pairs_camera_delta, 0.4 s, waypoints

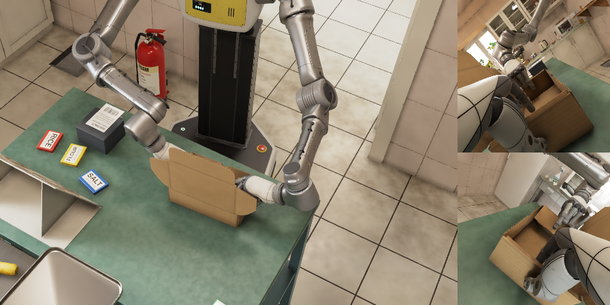R -151 74 1913, 2 67 74, 95 21 -22, 0, tips 17 39 133, 18 60 133, 7 49 65, -11 46 60. L 45 138 1854, -42 46 79, 81 59 8, 30, tips 13 -19 134, 16 -84 135, 7 -47 73, -11 -43 70. Base. Camera 2362, 5 -66 -75

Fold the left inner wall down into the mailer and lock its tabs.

R: position x=-1 y=+3 z=+6 rotation rx=+0.4 ry=+0.1 rz=-0.1 thumb thumb_x=+0 thumb_y=+12 thumb_z=-4 index index_x=+2 index_y=-10 index_z=-4 middle middle_x=+0 middle_y=+0 middle_z=+2 ring ring_x=+0 ring_y=+0 ring_z=+0 | L: position x=+3 y=+2 z=+1 rotation rx=-2.2 ry=+4.4 rz=-3.9 grip=-22 thumb thumb_x=+1 thumb_y=-11 thumb_z=-2 index index_x=+1 index_y=+8 index_z=+0 middle middle_x=+0 middle_y=+0 middle_z=+3 ring ring_x=+0 ring_y=-1 ring_z=-2 | base forward=+0 left=+0 turn_left=+0.0
